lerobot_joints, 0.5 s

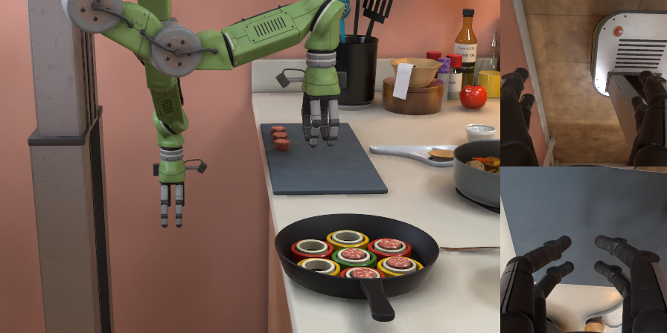R joints -15 -38 84 61 50 -135 -31, 417 -108 994, 1 -1 -100, -11 99 -1, 27, tips 19 -22 147, 18 21 147, -18 22 147, -18 -21 147. L joints 86 -61 62 45 14 -54 18, 86 284 679, 0 0 -100, 0 -100 0, 126, tips 18 74 147, 18 -74 147, -18 -74 147, -18 74 147. Torso joints 831. Base. Camera 211 -1710 1455, 4 95 -31, 100 -4 0
{"right_j1.pos": -15.2, "right_j2.pos": -37.6, "right_j3.pos": 83.6, "right_j4.pos": 60.6, "right_j5.pos": 49.8, "right_j6.pos": -134.9, "right_j7.pos": -31.0, "right_grip.pos": 21, "right_thumb_x.pos": 18.8, "right_thumb_y.pos": -21.8, "right_thumb_z.pos": 147.0, "right_index_x.pos": 18.4, "right_index_y.pos": 21.3, "right_index_z.pos": 146.8, "right_middle_x.pos": -18.4, "right_middle_y.pos": 21.5, "right_middle_z.pos": 146.9, "right_ring_x.pos": -18.4, "right_ring_y.pos": -21.3, "right_ring_z.pos": 146.9, "left_j1.pos": 86.4, "left_j2.pos": -60.8, "left_j3.pos": 61.7, "left_j4.pos": 45.2, "left_j5.pos": 14.1, "left_j6.pos": -53.6, "left_j7.pos": 17.8, "left_grip.pos": 100, "left_thumb_x.pos": 18.4, "left_thumb_y.pos": 74.0, "left_thumb_z.pos": 146.6, "left_index_x.pos": 18.4, "left_index_y.pos": -74.1, "left_index_z.pos": 146.5, "left_middle_x.pos": -18.4, "left_middle_y.pos": -74.1, "left_middle_z.pos": 146.5, "left_ring_x.pos": -18.4, "left_ring_y.pos": 74.0, "left_ring_z.pos": 146.6, "t1.pos": 831.3, "forward.pos": 0.0, "left.pos": 0.0, "turn_left.pos": 0.0}

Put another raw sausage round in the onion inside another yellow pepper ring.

{"right_j1.pos": -36.0, "right_j2.pos": -39.1, "right_j3.pos": 87.3, "right_j4.pos": 56.0, "right_j5.pos": 48.1, "right_j6.pos": -131.4, "right_j7.pos": -12.0, "right_grip.pos": 21, "right_thumb_x.pos": 18.9, "right_thumb_y.pos": -21.0, "right_thumb_z.pos": 147.0, "right_index_x.pos": 18.4, "right_index_y.pos": 20.6, "right_index_z.pos": 146.8, "right_middle_x.pos": -18.4, "right_middle_y.pos": 20.8, "right_middle_z.pos": 146.9, "right_ring_x.pos": -18.4, "right_ring_y.pos": -21.4, "right_ring_z.pos": 146.9, "left_j1.pos": 86.4, "left_j2.pos": -60.9, "left_j3.pos": 61.7, "left_j4.pos": 45.2, "left_j5.pos": 14.1, "left_j6.pos": -53.7, "left_j7.pos": 17.8, "left_grip.pos": 100, "left_thumb_x.pos": 18.4, "left_thumb_y.pos": 74.0, "left_thumb_z.pos": 146.6, "left_index_x.pos": 18.4, "left_index_y.pos": -74.1, "left_index_z.pos": 146.5, "left_middle_x.pos": -18.4, "left_middle_y.pos": -74.1, "left_middle_z.pos": 146.5, "left_ring_x.pos": -18.4, "left_ring_y.pos": 74.1, "left_ring_z.pos": 146.5, "t1.pos": 831.2, "forward.pos": 0.0, "left.pos": 0.0, "turn_left.pos": 0.0}
